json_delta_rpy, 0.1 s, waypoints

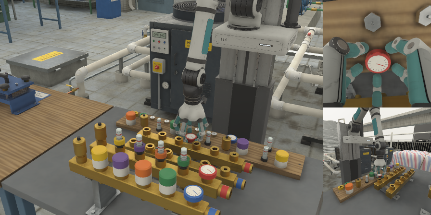R 521 -36 35, 0 0 -100, 86 50 0, 57, tips 0 -36 147, 35 -12 146, 22 29 146, -22 30 147, -34 -11 146. Base. Camera 1520 390 712, -78 -43 -45, -49 87 0

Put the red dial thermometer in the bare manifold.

{"arm": {"position": {"x": -0.1, "y": -0.1, "z": 0.9}, "rotation": {"roll": 0.1, "pitch": 0.1, "yaw": 0.2}, "grip": 0.32, "thumb": {"thumb_x": 0.0, "thumb_y": 5.0, "thumb_z": 0.0}, "index": {"index_x": -4.0, "index_y": 1.0, "index_z": 0.0}, "middle": {"middle_x": -3.0, "middle_y": -3.0, "middle_z": 0.0}, "ring": {"ring_x": 3.0, "ring_y": -4.0, "ring_z": 0.0}, "little": {"little_x": 4.0, "little_y": 1.0, "little_z": 0.0}}, "base": {"forward": -0.4, "left": 0.6, "turn_left": 0.0}}
